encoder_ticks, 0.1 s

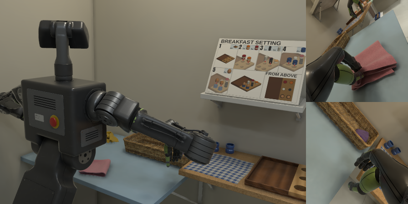R joints 39 66 -59 125 39 -58 46, 422 -233 123, 0 1 -100, 96 28 0, 46, tips 15 17 124, 21 77 126, 4 77 125, -12 77 122, -27 79 109. L joints 20 73 -64 108 142 -20 -98, 342 213 43, 16 -33 -93, -40 84 -37, 1, tips 17 -37 125, 22 -53 126, 7 -51 127, -12 -47 122, -28 -49 110. Torso joints 473. Base. Camera -708 -872 707, 81 53 -23, 55 -83 2
2488,2803,1374,3469,2491,1388,2574,46,15,17,124,21,77,126,4,77,125,-12,77,122,-27,79,109,2280,2877,1324,3282,3658,1815,935,1,17,-37,125,22,-53,126,7,-51,127,-12,-47,122,-28,-49,110,473,0,0,2048

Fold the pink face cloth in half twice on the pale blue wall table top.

2488,2804,1374,3468,2492,1389,2574,46,15,17,124,21,77,125,4,77,125,-12,77,122,-27,79,109,2336,2883,1276,3296,3601,1822,1007,0,20,-75,105,19,-32,116,5,-37,119,-12,-47,122,-28,-49,110,473,0,0,2048
